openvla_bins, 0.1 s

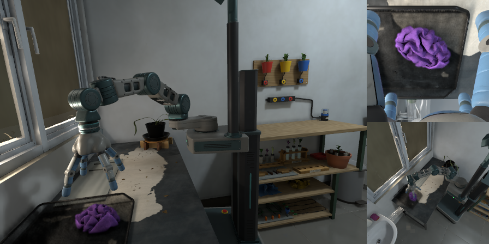R -287 187 610, 6 98 18, 81 6 -59, 160, tips 0 -95 157, 95 0 157, 0 94 157, -95 0 157. Base. Camera 424, -5 -98 -18

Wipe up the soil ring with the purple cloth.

128 130 128 128 127 128 255 128 128 128 128 128 128 128 128 128 128 128 128 128 128 128
